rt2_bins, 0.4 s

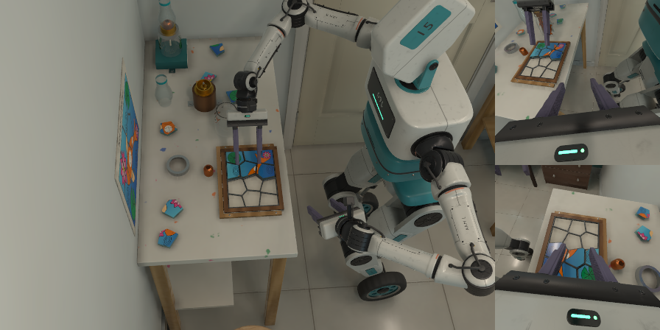R 524 -45 874, 8 65 -76, 99 -12 0, 59. L 338 183 907, 13 -75 -64, -99 -17 0, 65. Base. Camera 737 962 2433, -11 -53 -84, -98 18 2

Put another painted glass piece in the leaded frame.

0 128 108 179 131 128 78 89 128 128 128 128 128 128 126 128 128 128
